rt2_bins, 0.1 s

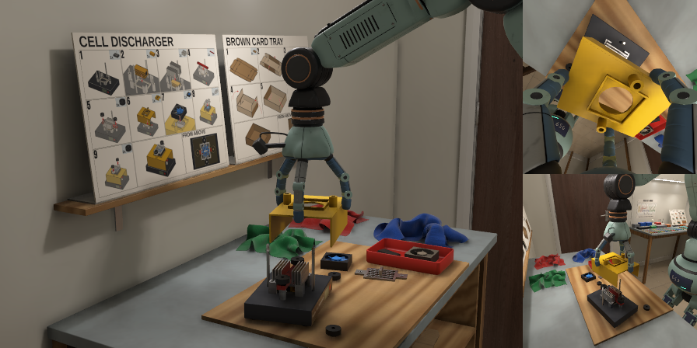R 510 22 205, -1 0 -100, 24 -97 -1, 126, tips 0 -71 148, 62 35 147, -62 35 147. Base. Camera -24 1043 495, 52 -83 -20, -85 -53 -1

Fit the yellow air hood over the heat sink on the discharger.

0 133 134 118 128 128 128 55 128 128 128 128 128 128 128 128 128 128 128 128
